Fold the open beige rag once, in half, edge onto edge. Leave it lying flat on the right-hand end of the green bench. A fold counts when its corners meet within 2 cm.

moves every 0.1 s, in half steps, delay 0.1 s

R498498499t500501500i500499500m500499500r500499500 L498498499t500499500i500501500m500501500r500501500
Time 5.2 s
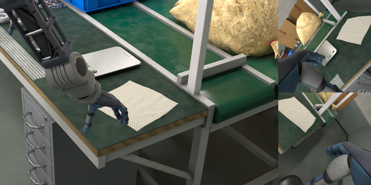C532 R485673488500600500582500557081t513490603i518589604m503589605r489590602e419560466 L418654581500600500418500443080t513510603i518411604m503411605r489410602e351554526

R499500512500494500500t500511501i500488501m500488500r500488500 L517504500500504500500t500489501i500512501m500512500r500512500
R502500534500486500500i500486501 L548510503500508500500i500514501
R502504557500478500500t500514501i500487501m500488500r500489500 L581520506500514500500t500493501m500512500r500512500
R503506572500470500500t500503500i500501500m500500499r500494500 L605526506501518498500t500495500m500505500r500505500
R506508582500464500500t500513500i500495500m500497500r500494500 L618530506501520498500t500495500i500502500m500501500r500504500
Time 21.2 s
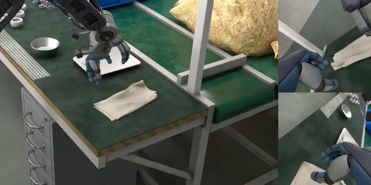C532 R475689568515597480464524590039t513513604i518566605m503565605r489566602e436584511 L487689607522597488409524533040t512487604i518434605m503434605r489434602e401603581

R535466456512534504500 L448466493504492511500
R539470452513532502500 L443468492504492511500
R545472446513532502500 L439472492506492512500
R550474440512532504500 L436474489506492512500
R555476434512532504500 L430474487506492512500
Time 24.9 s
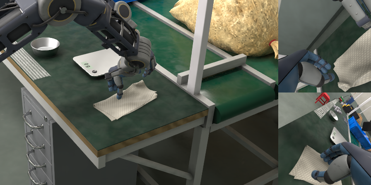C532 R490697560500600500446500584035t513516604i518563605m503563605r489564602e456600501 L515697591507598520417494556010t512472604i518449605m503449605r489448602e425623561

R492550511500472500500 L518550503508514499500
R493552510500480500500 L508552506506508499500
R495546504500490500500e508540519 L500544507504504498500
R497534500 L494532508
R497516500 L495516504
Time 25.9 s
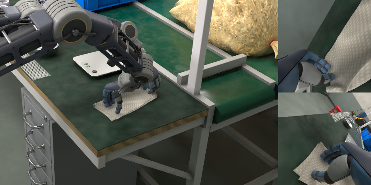C532 R488710562499600500434500575035t513516604i518563605m503563605r489564602e460612506 L517710593509597524422492562010t513472604i518449605m503449605r489448602e426637563

hold
R498500499 L498500499
R498504499
R498506499 L497502500
R498504499 L497502500
R498506499 L497502498
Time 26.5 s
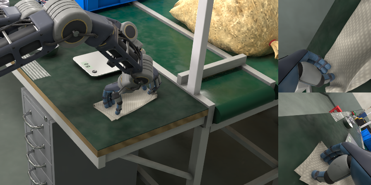C532 R488711562499600500434500575035t513516604i518563605m503563605r489564602e460612506 L517711593510597524422492562010t513472604i518449605m503449605r489448602e426638563

R498508499
hold
L497502500
Li500499500
Rt499500501
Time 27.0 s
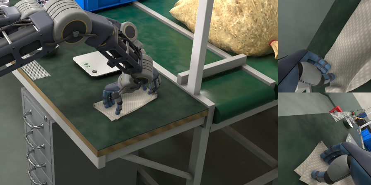C532 R488711562499600500434500575035t513516604i518563605m503563605r489564602e460612506 L517711593510597524422492562010t513472604i518450605m503449605r489448602e426638563

Lt499507500
Rm500501501 Lt497521500
Lt496529500
Rt499499500i500501500 Lt496528499
Lt497522497
Lt497518496
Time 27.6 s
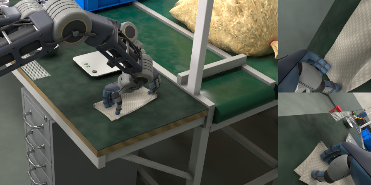C532 R488711562500600500434500575035t513516605i518563605m504563605r489564602e460612506 L517711593510597524422492562042t508504604i518449605m503449605r489448602e426638563

Lt498514495
Ri499501501
Rm499501500
Rt498499500
hold
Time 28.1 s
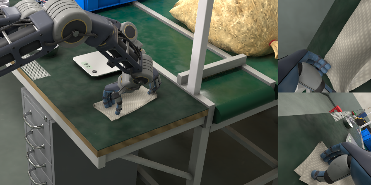C532 R488711562499600500434500575035t513516605i517563606m503563605r489564602e460612506 L517711593510597524422492562056t506518599i518449605m503449605r489448602e426638563

Ri500501500
hold
L497502498
R495506496501504498500 L498502493500504500500
R492506494501506498500m501501501 L497502488500508500500
R489504492500510500500 L499502482500510500500
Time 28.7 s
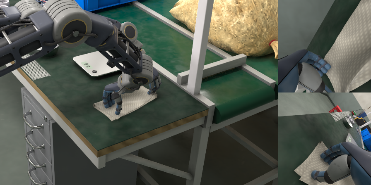C532 R488711562500600501436500577035t511516604i517563606m503563605r489564602e460611505 L517711592510596524423492564055t506518599i517451605m503449605r489448602e426638563

R484504491499510502500 L498502479499512502500
R484504491499510502500t502499500i501501500m500501500 L498502479499510502500
R489506492500508500500 L498502483500508500500
L497502488500506500500
Rt503499500
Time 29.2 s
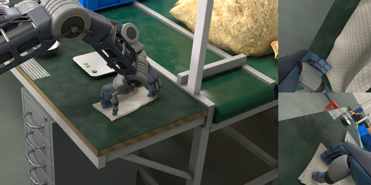C532 R486711561500600501442499581035t510515604i517563605m503564605r489564602e460608503 L517711589512597523428492569055t506518599i517452604m503449605r489448602e427638562

hold
Rt503499500
Rt503499500
R495504496t503499501i501501500m501500500
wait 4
L496504499489500492500
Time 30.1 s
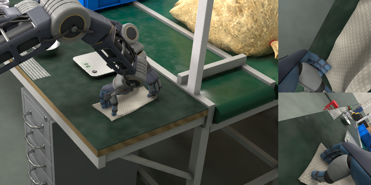C532 R486711561500600501442499581036t512515605i518564605m504564605r489564602e459608503 L517711588512597523429492570055t506518599i517452604m503449605r489448602e427638562

R495506496499502502500m499500500 L494504501479500484500
Ri500500499 L493504502479500484500
L496504499484500488500
Rm500499500 L496504499489500492500
Rt504500500i500500501 L497504500
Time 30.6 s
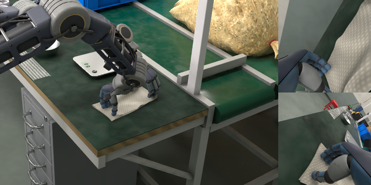C532 R486711561500600500442500582036t512515605i518564604m503564605r489564602e459608503 L517712588523597508429511569056t505518599i517451605m503449605r489448602e423639569

L498504499497500498500
hold
Rt504500500
Ri499500500 L496504499
R498506496500500500500
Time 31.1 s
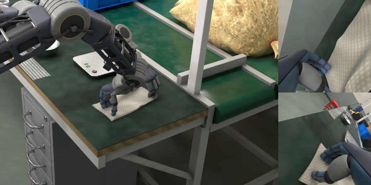C532 R485711561500600500442500582036t513515604i518563605m503563605r489564602e459608503 L517712588524597508429512569056t505518599i517450605m503449605r489448602e423640569

hold
R498502496t503501500m500500501 L497500498
R498488496 L497486498
R498470496500502500500 L497468500
R500454497500512500500t499500500 L494452501498494503500
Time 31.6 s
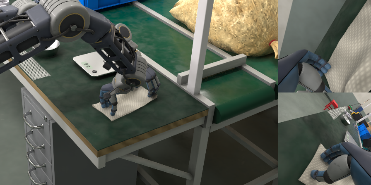C532 R485709560500600500442500582035t515515604i517563605m503563606r489564602e458606502 L517709589524597507429512569056t505518599i518449605m503449605r489448602e423637569

R501448496500522500500t498500500m500500499 L490448500495486506500
R498500499500500500500 L498500499500500500500
Rt498500500
hold
hold
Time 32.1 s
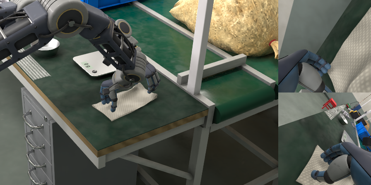C532 R486706560500600500445500583035t513516604i517563605m503563605r489564602e458604502 L517706589523597507427512568056t506518599i518449605m503449605r489448602e423635569

hold
R500478497500510500500 L493478500499494502500
R501456496500522500500 L489456502496486505500
R504444491501530498500 L478442503495480506500
R508446486500534500500 L464444505494478508500
